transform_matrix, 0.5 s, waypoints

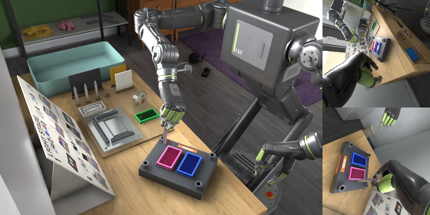R 518 49 945, 43 -1 -90, 2 100 0, 1, tips 15 35 124, 17 57 125, 6 45 63, -10 43 56, -22 41 51. L 419 362 933, 51 4 -86, -9 100 0, 12, tips 15 -28 124, 15 -65 125, 6 -43 74, -10 -40 66, -21 -39 60. Base. Camera 948 610 1567, -47 -64 -62, -81 59 1
right matrix: -0.902 0.025 0.431 0.518 0.023 1.000 -0.009 0.049 -0.432 0.002 -0.902 0.945; gripper: 0.001; thumb: 0.015 0.035 0.124; index: 0.017 0.057 0.125; middle: 0.006 0.045 0.063; ring: -0.010 0.043 0.056; little: -0.022 0.041 0.051
left matrix: -0.858 -0.092 0.506 0.419 -0.082 0.996 0.043 0.362 -0.508 -0.004 -0.861 0.933; gripper: 0.012; thumb: 0.015 -0.028 0.124; index: 0.015 -0.065 0.125; middle: 0.006 -0.043 0.074; ring: -0.010 -0.040 0.066; little: -0.021 -0.039 0.060
base: 0.000 0.000 0.000

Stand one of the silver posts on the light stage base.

right matrix: -0.896 -0.125 0.426 0.521 -0.109 0.992 0.062 0.212 -0.431 0.009 -0.902 0.948; gripper: 0.000; thumb: 0.017 0.046 0.120; index: 0.018 0.046 0.122; middle: 0.006 0.044 0.064; little: -0.021 0.041 0.052
left matrix: -0.856 -0.091 0.508 0.419 -0.081 0.996 0.042 0.362 -0.510 -0.005 -0.860 0.934; thumb: 0.015 -0.027 0.125; index: 0.015 -0.066 0.125
